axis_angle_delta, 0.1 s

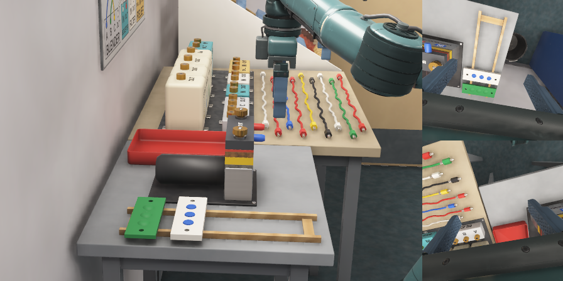R 352 -327 269, 0 0 -100, 0 100 0, 110. L 464 98 265, 0 0 -100, 0 100 0, 110. Base. Camera 501 1294 626, 7 -94 -35, -100 -8 1

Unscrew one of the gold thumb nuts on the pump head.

right position: 0.0 0.0 0.0
left position: 0.0 0.0 0.0
base: 4.1 -3.0 0.6
